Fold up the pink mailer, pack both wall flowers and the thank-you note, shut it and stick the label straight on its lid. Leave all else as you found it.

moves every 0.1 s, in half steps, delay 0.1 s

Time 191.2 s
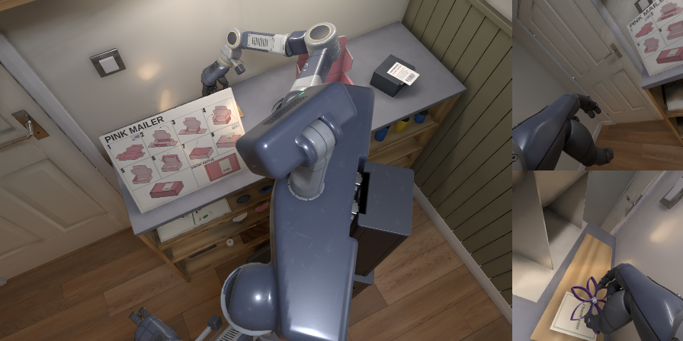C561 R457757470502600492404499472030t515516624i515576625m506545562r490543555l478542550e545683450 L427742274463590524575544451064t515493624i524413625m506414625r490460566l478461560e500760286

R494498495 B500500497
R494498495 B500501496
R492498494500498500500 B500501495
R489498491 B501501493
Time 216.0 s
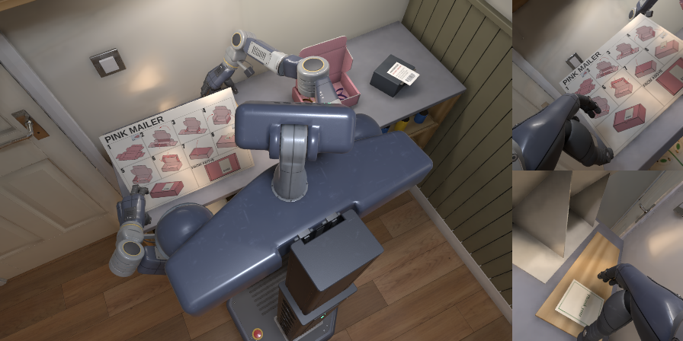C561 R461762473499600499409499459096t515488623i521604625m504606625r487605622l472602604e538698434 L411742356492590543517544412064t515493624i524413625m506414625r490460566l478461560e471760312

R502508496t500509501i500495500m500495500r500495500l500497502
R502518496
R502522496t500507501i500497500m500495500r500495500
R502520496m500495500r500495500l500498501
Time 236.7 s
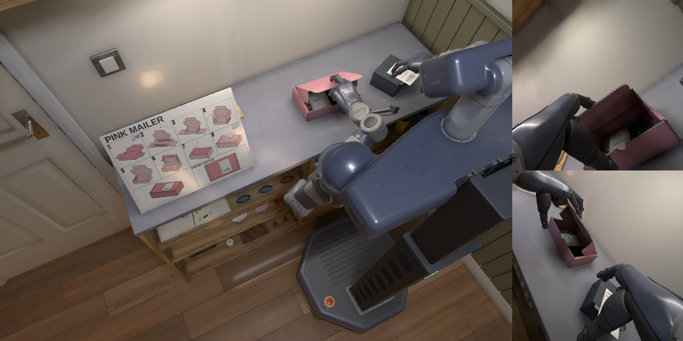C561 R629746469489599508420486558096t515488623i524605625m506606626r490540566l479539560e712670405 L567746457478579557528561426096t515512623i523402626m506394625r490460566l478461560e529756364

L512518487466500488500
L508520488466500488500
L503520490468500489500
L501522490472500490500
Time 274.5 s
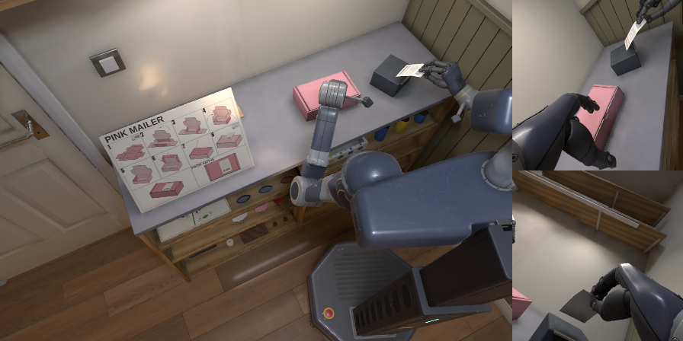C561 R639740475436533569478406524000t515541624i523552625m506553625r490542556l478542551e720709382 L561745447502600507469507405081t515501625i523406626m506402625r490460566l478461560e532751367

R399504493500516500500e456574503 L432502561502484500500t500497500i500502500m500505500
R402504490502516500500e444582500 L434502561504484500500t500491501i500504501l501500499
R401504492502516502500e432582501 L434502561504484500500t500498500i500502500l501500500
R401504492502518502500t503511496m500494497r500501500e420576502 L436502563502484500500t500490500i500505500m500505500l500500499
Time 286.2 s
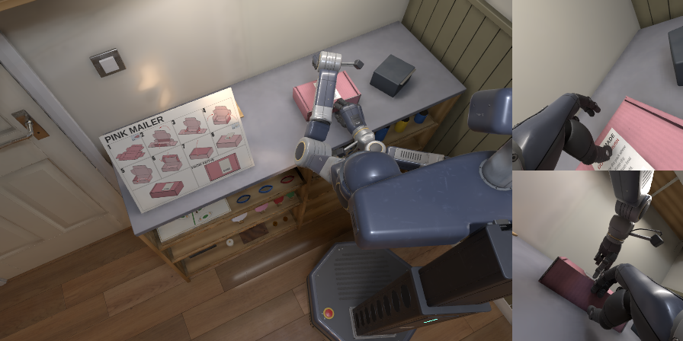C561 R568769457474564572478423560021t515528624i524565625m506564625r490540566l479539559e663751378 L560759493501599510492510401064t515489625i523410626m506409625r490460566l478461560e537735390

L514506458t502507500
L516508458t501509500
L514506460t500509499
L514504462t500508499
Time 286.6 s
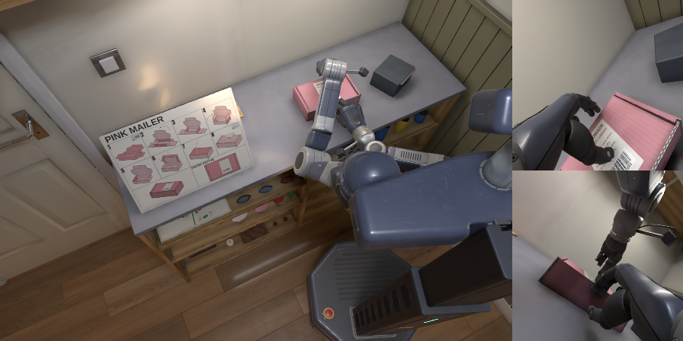C561 R569769456474564572478423560021t515528624i524565625m506564625r490540566l479539559e663751378 L564760484501599511492511401069t517494625i523410626m506409625r490460566l478461560e537740385

L511496469t500507499
L506486483
L501484526t499500500
L497490569t499497500
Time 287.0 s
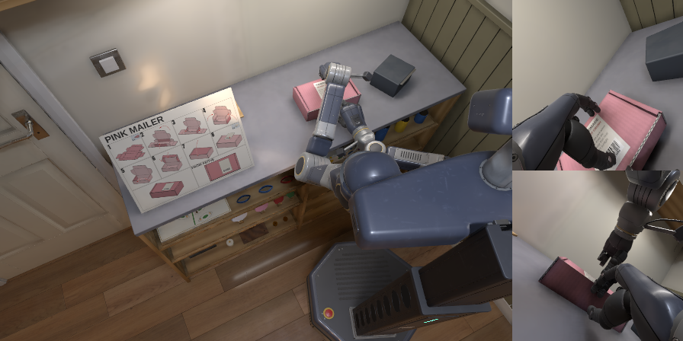C561 R568769456474564572478423560021t515528624i524565625m506564625r490540566l479539559e663751378 L565758480501599510492510401076t516501624i523410626m506409625r490460566l478461560e537743382

L495494587
L495498583
L497508551
L499518514
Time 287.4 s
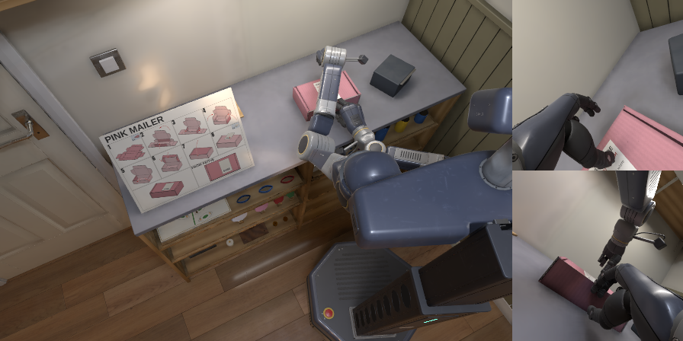C561 R568769457474564572478423560021t515528624i524565625m506564625r490540566l479539559e663751379 L564758496501600509492509401073t516498624i523410626m506409625r490460566l478461560e539732394

L505514487
L509506473t499499501
L512506463
L514506458
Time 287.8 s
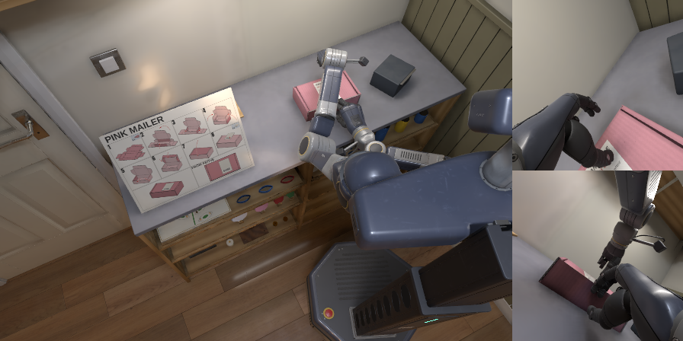C561 R568769456474564572478423560021t515528624i524565625m506564625r490540566l479539559e663751378 L565759495501599510492510401071t514496624i523410626m506409625r490460566l478461560e540733393

L515506454t501502500e491526473
L517508454
L517508454t502503500
L516504456t502504500
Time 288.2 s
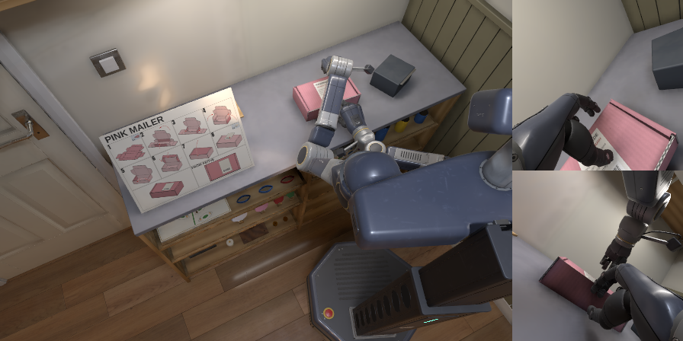C561 R568769456474564572478423560021t515528624i524565625m506564625r490540566l479539559e663751378 L568760487501599511492511401071t514495625i523410626m506409625r490460566l478461560e539738388

L511494467
L498484484
L469484515t500500499
L441492546t499499500
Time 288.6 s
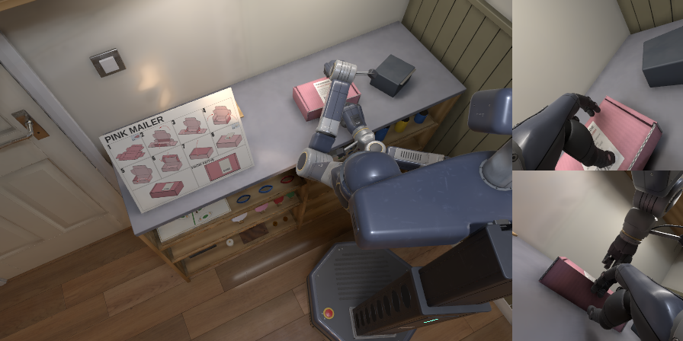C561 R569769456474564572478423560021t515528624i524565625m506564625r490540566l479539559e663751378 L569758482501599510492510401074t516499625i523410626m506409625r490460566l478461560e538741384

L428496560
L434498557
L457510535t500499500
L485520510
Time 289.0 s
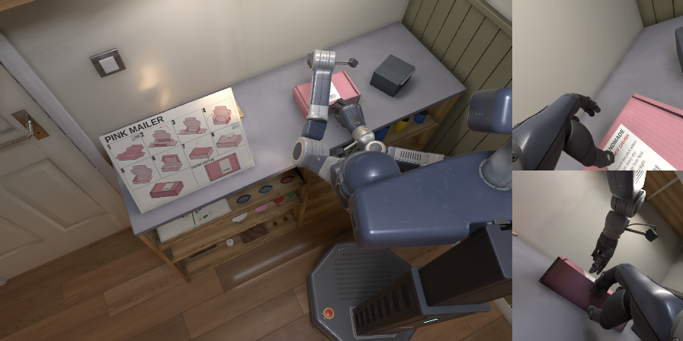C561 R568769457474564572478423560021t515528624i524565625m506564625r490540566l479539559e663751378 L554758494501600510492510401073t515498625i523410626m506409625r490460566l478461560e535734390

L503514490
L510508477
L513508468
R500500500 L514508462
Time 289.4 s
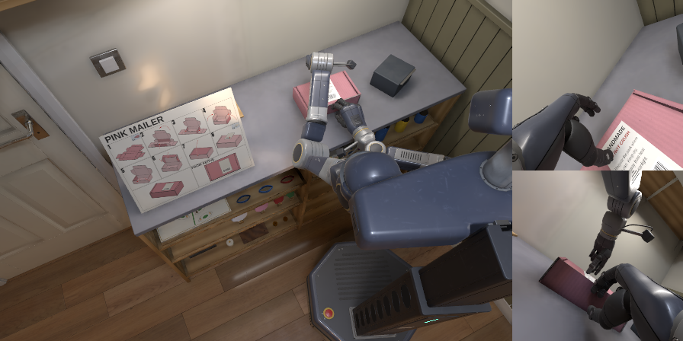C561 R569769456474564572478423560021t515528624i524565625m506564625r490540566l479539559e663751378 L555759492501599510492510401070t514495624i523410626m506409625r490460566l478461560e535735390

L516508458t502503500
L518508458t502504500
L518506458
L516506458t502505500
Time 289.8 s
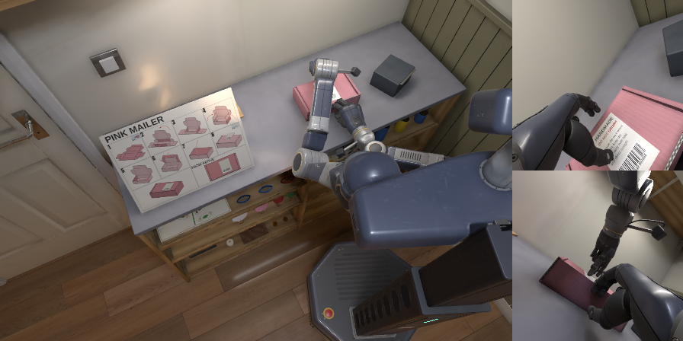C561 R568769456474564572478423560021t515528624i524565625m506564625r490540566l479539559e662751379 L557759486501599510492511401070t514495624i523410626m506409625r490460566l478461560e535740384

L516506458e497520472
L516502462
L509486473
R506496495 L498468484
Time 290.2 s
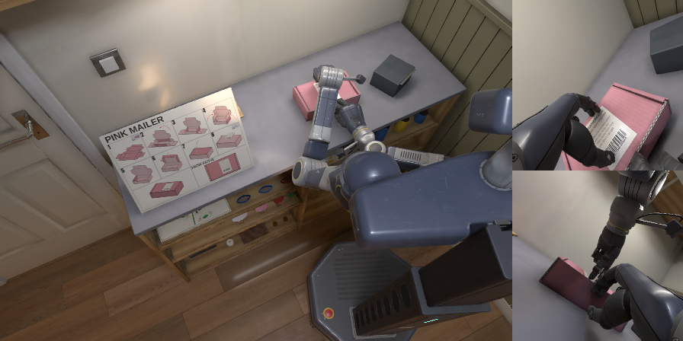C561 R568769456474564572478423560021t515528624i524565625m506564625r490540566l479539559e662751379 L560760477501599510492510401074t516499625i523410626m506409625r490460566l478461560e535744379

R522474482502500502500 L469462477502500500500t499499500
R541452466506500503500 L444468464504500500500t499498500
R552440462513500505500 L433472457504500500500
R557440464519500506500e542522437 L431472457504502502500
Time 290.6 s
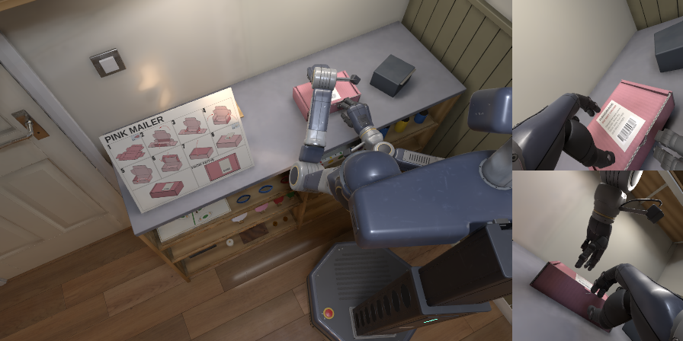C561 R573764453473562573479422559021t515528624i524565625m506564625r490540566l479539559e667753373 L553753473501599512492512401074t516499625i523410626m506409625r490460566l478461560e533745376

R557444468523500508500e537518430 L431474459
R551450471523500508500e527516427 L431476459502500500500
R532468481515500506500 L429474459504500500500
R511488493 L429474457
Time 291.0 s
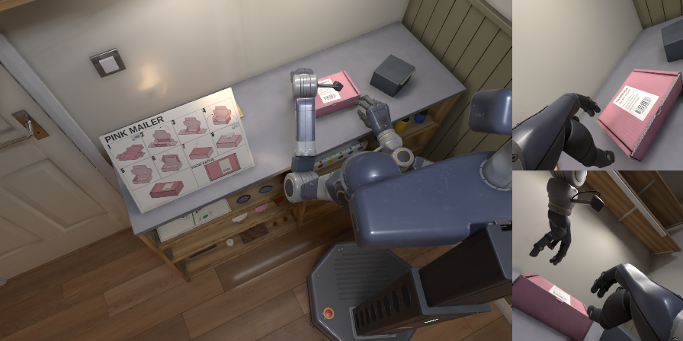C561 R585750446470548583484412545021t515528624i524565625m506564625r490540566l479539559e675758357 L536747463501599515492515402073t515498625i523410626m506409625r490460566l478461560e528747369

L431474457502500500500
L436476462504500500500
L461484476
hold
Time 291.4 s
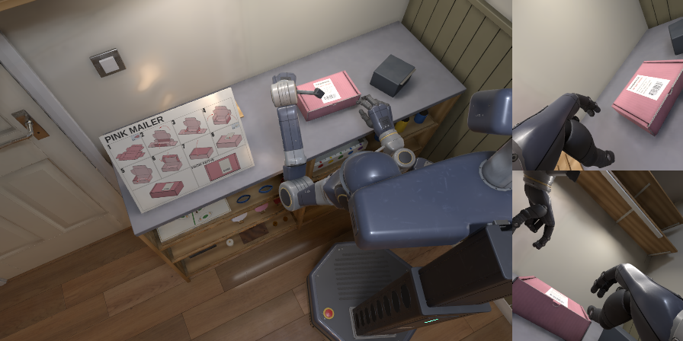C561 R586749446470547583484412544021t515528624i524565625m506564625r490540566l479539559e675758355 L523742455501598518491518402073t515498625i523410626m506409625r490460566l478461560e525748364

hold
L502498500
hold
hold
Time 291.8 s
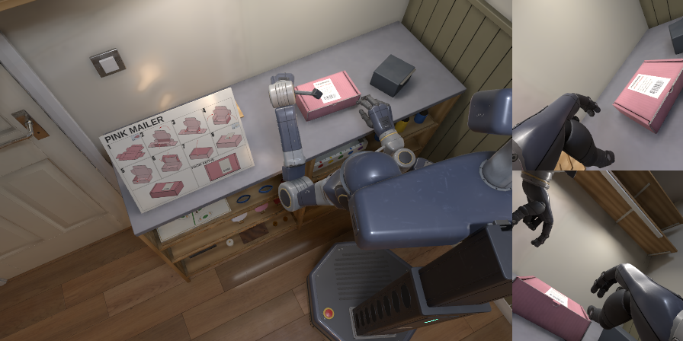C561 R586749446470547583484412544021t515528624i524565625m506564625r490540566l479539559e675758355 L521742454501598518491518402073t515498625i523410626m506409625r490460566l478461560e524748364

R502498496
hold
hold
hold
R506478485504500502500t500491500i500509500m500509500 L507488471
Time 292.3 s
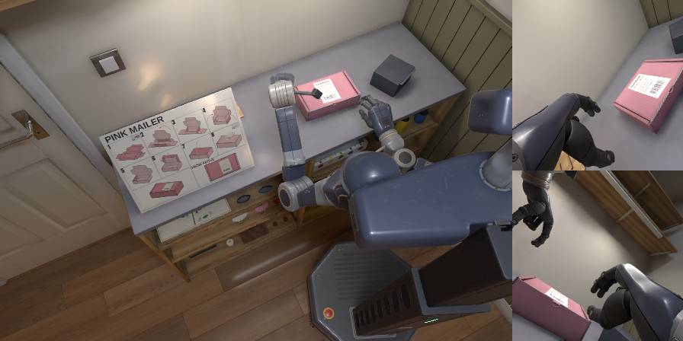C561 R586749445470547583484412544021t515528624i524565625m506564625r490540566l479539559e675758355 L521742454501598518491518402073t515498625i523410626m506409625r490460566l478461560e524748364

R511458473510500503500t500483500i500518500m500518500 L512476442
R513450468513500505500t500476500i500524500m500525500e512500485 L513470430e499508476
R513452472513500505500t500476500i500523500m500524500 L513472432
R508472483m500515500 L513474434
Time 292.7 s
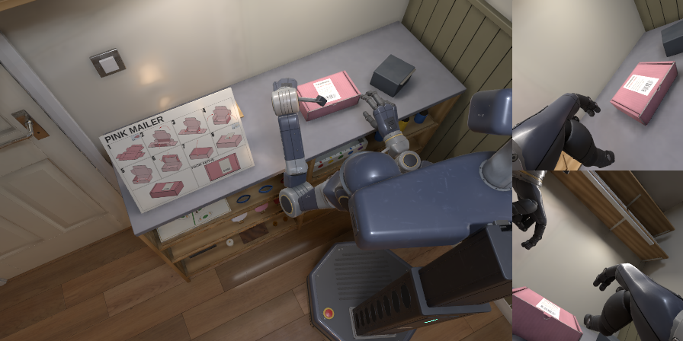C561 R587741440469540586486408537060t515510624i524585626m506585625r490540566l479539559e676759352 L523737443501598519492519402073t515498625i523410626m506409625r490460566l478461560e525750360

L512476440
R502498498 L508484463
L505494485
hold
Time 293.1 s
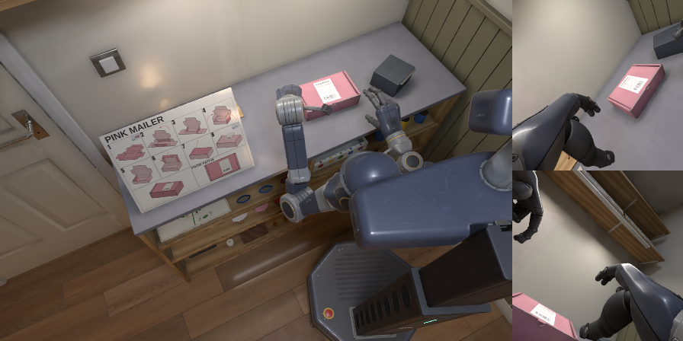C561 R588738439468538587487408536083t515497624i524595626m506596625r490540566l479539559e677758352 L525733433501598519491519402073t515498625i523410626m506409625r490460566l478461560e526751357

hold
hold
hold
hold
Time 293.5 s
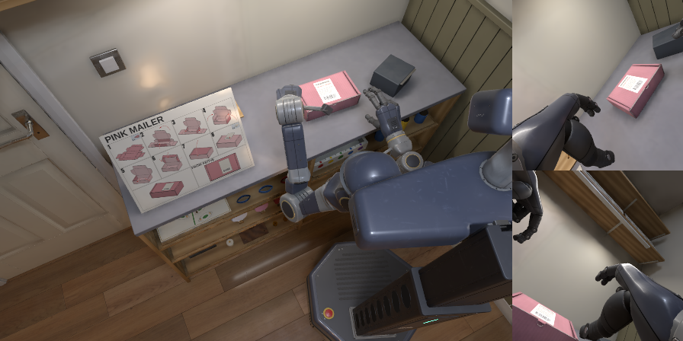C561 R588738439468538587487408536083t515497624i524595626m506596625r490540566l479539559e678758352 L525733433501598518491518402073t515498625i523410626m506409625r490460566l478461560e525751357

hold
L502498498
hold
hold
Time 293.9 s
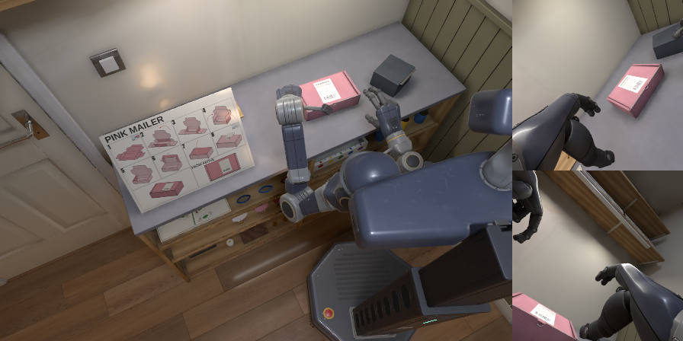C561 R588738439468538587487408536083t515497624i524595626m506596625r490540566l479539559e678758352 L525733433501598518491518402073t515498625i523410626m506409625r490460566l478461560e525751357

hold
hold
hold
hold
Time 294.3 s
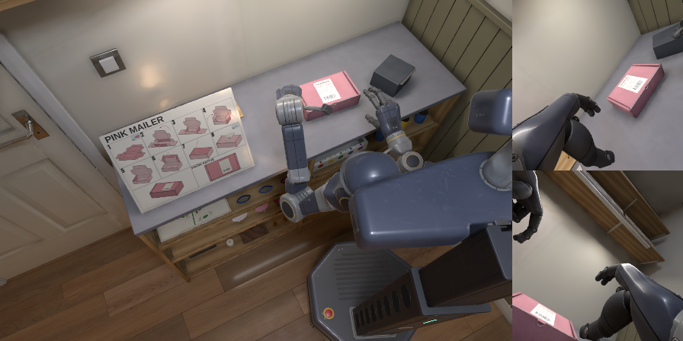C561 R588738439468538587487408536083t515497624i524595626m506596625r490540566l479539559e678758352 L525733433501598518491518402073t515498625i523410626m506409625r490460566l478461560e525751357

done
